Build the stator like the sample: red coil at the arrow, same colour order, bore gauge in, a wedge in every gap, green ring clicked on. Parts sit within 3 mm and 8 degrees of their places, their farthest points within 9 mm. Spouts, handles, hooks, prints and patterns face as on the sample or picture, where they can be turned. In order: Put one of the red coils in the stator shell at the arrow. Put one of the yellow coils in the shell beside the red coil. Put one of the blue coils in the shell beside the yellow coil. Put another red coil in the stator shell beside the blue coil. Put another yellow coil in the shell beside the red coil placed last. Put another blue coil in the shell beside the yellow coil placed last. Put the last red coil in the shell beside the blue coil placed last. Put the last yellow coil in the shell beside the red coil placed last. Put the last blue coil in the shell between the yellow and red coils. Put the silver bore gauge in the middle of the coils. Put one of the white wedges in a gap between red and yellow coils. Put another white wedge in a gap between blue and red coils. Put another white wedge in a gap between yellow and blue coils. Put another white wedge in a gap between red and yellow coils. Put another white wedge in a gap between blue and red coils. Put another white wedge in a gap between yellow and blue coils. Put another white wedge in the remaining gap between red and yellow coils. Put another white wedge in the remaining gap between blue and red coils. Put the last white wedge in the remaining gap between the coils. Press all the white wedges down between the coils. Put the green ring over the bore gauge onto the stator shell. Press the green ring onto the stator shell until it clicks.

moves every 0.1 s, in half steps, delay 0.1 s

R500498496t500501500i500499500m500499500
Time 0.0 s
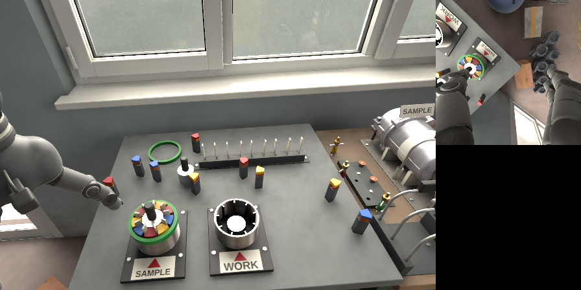C539 R436586303500600500428500430152t500408677i515590678m485590678e519459360

R500496498t500509500i500491500m500491500
R500492498t500512500i500488500m500488500
R500490496t500511499i500489499m500489499
R502494496t500508499i500490499m500490499
Rt500507500i500489500m500489500
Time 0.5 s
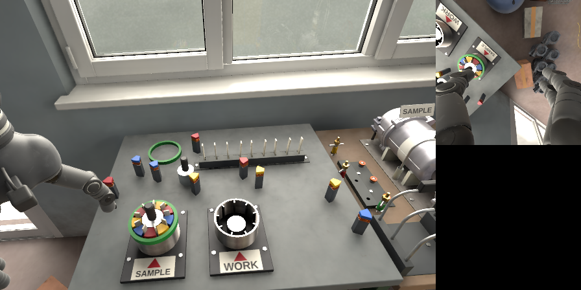C539 R436585303500600500428499430133t500421677i515577678m485577678e520458360

Rt500506500i500488500m500488500
Rt500506500i500488500m500488500
Rt500507500i500488500m500488500
Rt500508500i500488500m500488500
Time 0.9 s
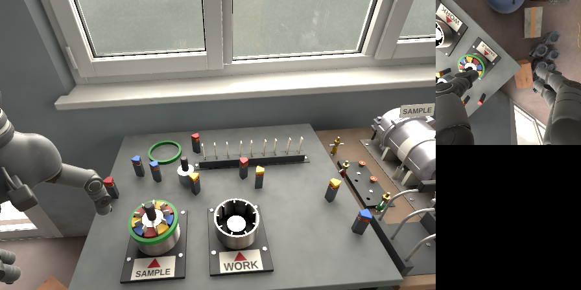C539 R436585303500600500428499430111t500429677i515563678m485563678e520458360

R500496494t500508500i500488500m500488500
Rt500509500i500488500m500488500
Rt500509500i500488500m500488500
Rt500510500i500488500m500488500
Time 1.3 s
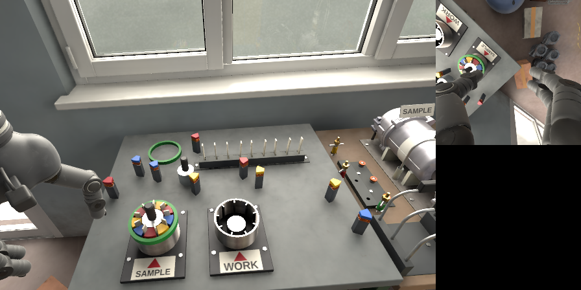C539 R436585303500600500428500430087t500439677i515549678m485549678e520458360

Rt500510500i500488500m500488500
Rt500510500i500488500m500488500
Rt500511500i500488500m500488500
Rt500512500i500490500m500490500
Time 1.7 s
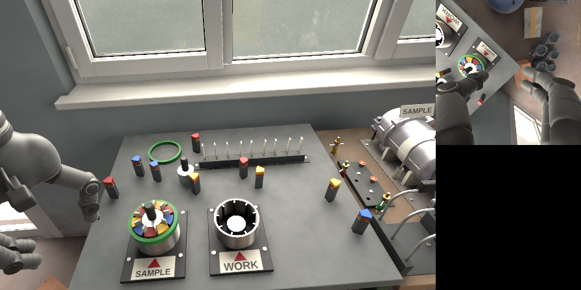C539 R436585303500600500428500430064t500449677i515536678m485536678e520458360

Rt500512500i500495500m500495500 B503500493
Rt500512500i500497500m500497500 B511499477
Rt500512500i500498500m500498500 B520498460
Rt500504499i500495499m500495499 B525498449
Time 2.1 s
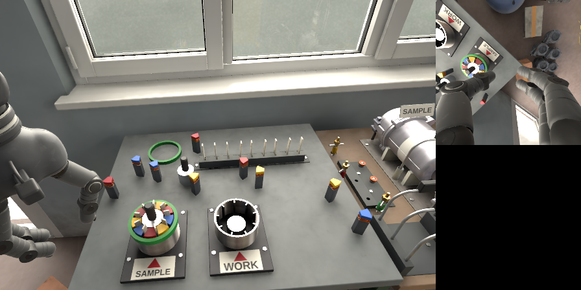C539 R439585311500600500425500433039t500466677i515527678m485527678e528458367

Rt500501500i500499500m500499500 B526498446
Rt500504499i500498499m500498499 B523498452
Rt500514497i500492498m500492498 B516498466
Rt500503500i500501500m500501500 B508499484
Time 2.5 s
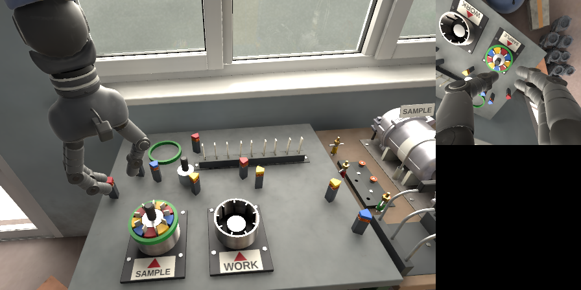C539 R452586339500600499416499445031t500471676i515524677m485524677e546458379

Ri500503501m500503501
hold
hold
hold
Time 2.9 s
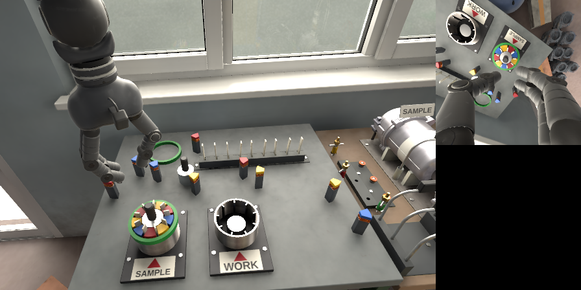C539 R453585340500600500416500447030t500473676i515525678m485525678e547458379

hold
hold
hold
hold
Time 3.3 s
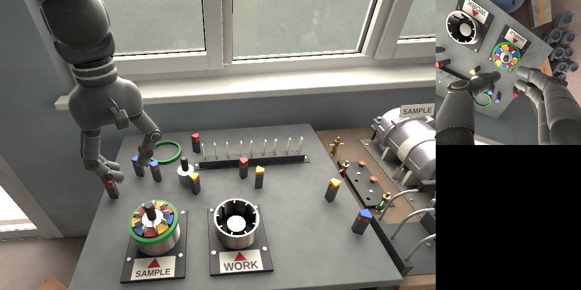C539 R453585341500600500415499447030t500473676i515526678m485526678e547458379

R512510506
R529520521500502500500
R554518544500506500500
R576506563500508500500e583506531
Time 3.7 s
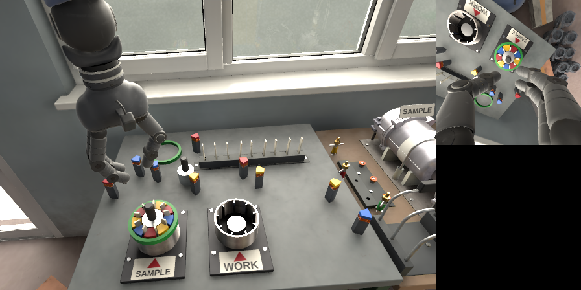C539 R458588344500600500415500447030t500473676i515526678m485526678e554461382

R595500575500510500500e603496532
R601498580500510500500e613496530
R603500582500510500500e617500526
R603504582500510498500e611504520
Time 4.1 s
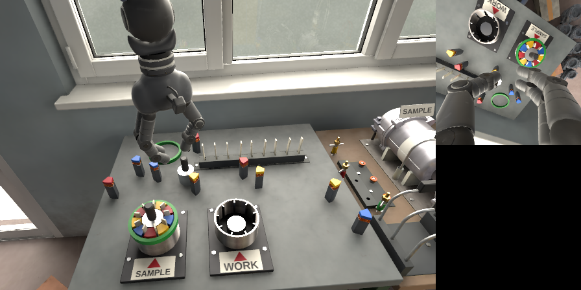C539 R478589361499600500411499454030t500473676i515526678m485526678e578459389

R601526582502510498500e605516516
R601554582502510498500e601536514
R599582580500510500500e590554511
R591600575500508500500e574560507
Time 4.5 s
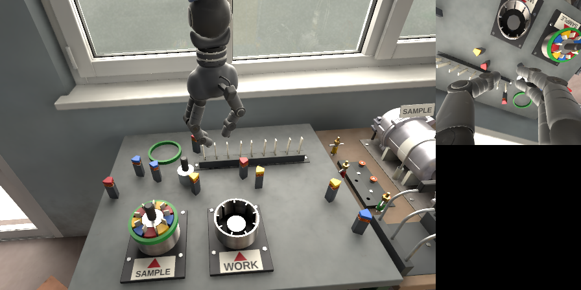C539 R501597380500600500408500461030t500473676i515526678m485526678e600466392

R572604557502506500500e550564504
R549596538502506500500e528562503
R525572517e508550502
R506542504
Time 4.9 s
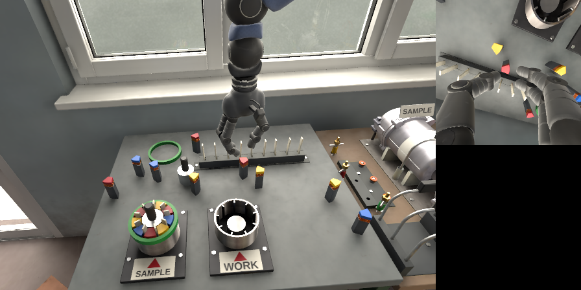C539 R515620392500600499406500465030t500473676i515526678m485526678e608477392

R500520498
hold
R500498496
hold
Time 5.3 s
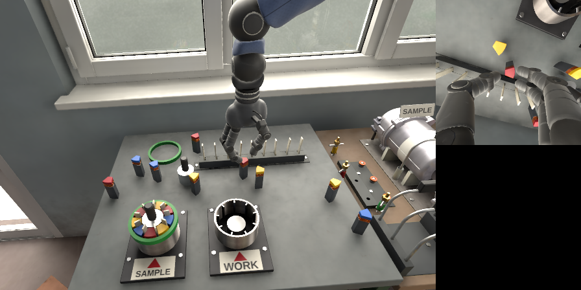C539 R515624392500600500406500465030t500473676i515526678m485526678e608479392

R498498496
R496504494502498500500
R496514492t500504500i500496500m500496500
R498520494i500495500m500495500
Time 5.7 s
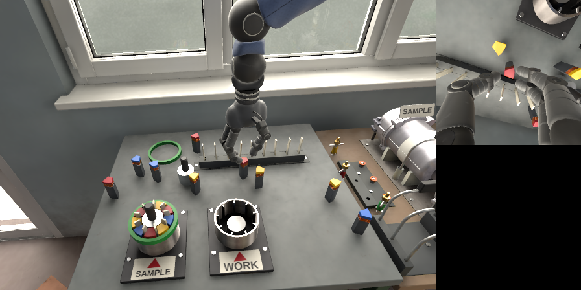C539 R515625392500600500407500464030t500473676i515526678m485526678e607481393

R498522498t500504500
R500516498t500504500i500495500m500495500
R500508498t500504500i500495500m500495500
R500502498t500504500i500495500m500495500
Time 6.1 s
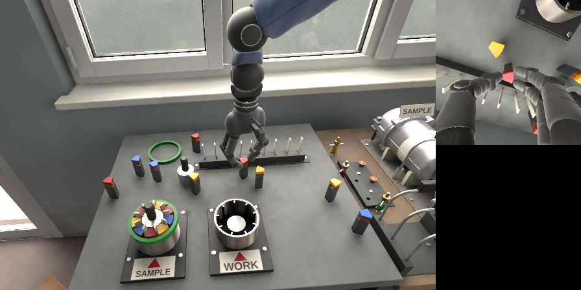C539 R515630392500600500407500464020t500478676i515520678m485520678e606483393

Rt500502499i500499499m500499499
Rt500507497i500495498m500495498
Rt500512495i500491496m500491496
R500496498t500514494i500489496m500490496
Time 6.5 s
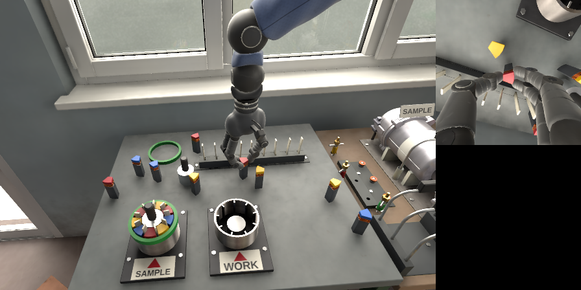C539 R515630392500600500407500464016t500479676i515518678m485518678e606484393

R500484496500498500500t500513495m500490496
R498466492e504478502
R495436480500490500500e506458500
R495410462500478500500e506444498
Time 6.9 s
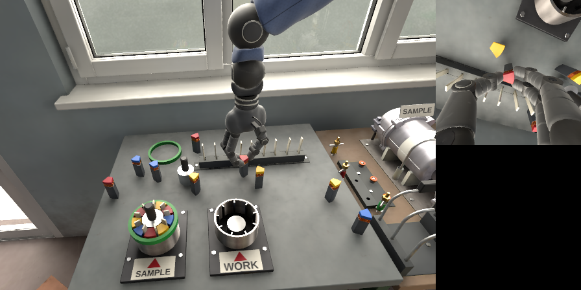C539 R514623390500600500408500461016t500480676i515518677m485518677e607478393

R491404432500460500500
R489410410500444498500
R486434392500434498500
R484460385500428498500e460468497
